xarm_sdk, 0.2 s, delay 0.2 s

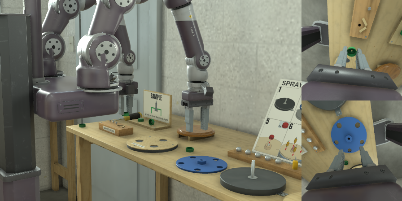R 399 -239 129, 1 0 -100, -99 14 -1, 48. L 394 193 113, -1 0 -100, 100 0 -1, 29. Base. Camera -525 -1239 447, 58 80 -17, 81 -59 1
right.set_servo_cartesian([399.4, -238.5, 128.8, -179.6, -0.1, -98.2])
right.set_gripper_position(434)
left.set_servo_cartesian([394.3, 192.9, 113.1, -179.4, -0.1, 90.0])
left.set_gripper_position(262)
base.move(0.0, 0.0, 0.0)

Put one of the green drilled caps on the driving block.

right.set_servo_cartesian([400.1, -239.0, 128.3, -179.6, -0.1, -98.2])
left.set_servo_cartesian([396.0, 199.5, 110.3, -179.4, -0.1, 90.0])
left.set_gripper_position(208)
base.move(-0.4, 0.2, 0.0)
